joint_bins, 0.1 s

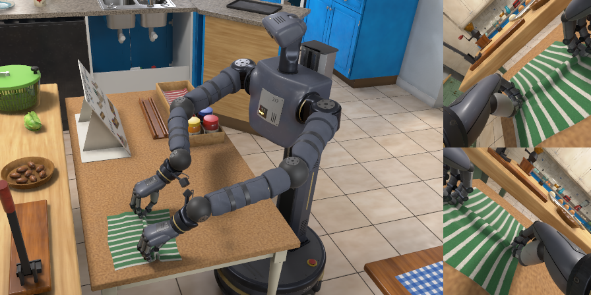R joints 78 -1 -88 58 32 -73 83, 705 47 16, 18 -1 -98, 96 -23 18, 0, tips 16 43 122, 22 56 126, 4 55 124, -13 51 122, -28 53 109. L joints 82 29 -93 46 108 -35 -23, 773 217 14, 14 -12 -98, -86 47 -18, 0, tips 16 -45 122, 22 -57 125, 4 -56 124, -13 -53 122, -28 -55 109. Torso joints 585. Base. Camera 1284 1145 1035, -54 -66 -52, -79 61 5

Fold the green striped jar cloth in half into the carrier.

128 128 128 128 128 128 128 0 128 128 128 128 128 128 128 128 128 128 128 128 128 128 128 129 129 128 129 127 128 129 0 128 128 128 128 128 128 128 128 128 128 128 128 128 128 128 128 128 128 128
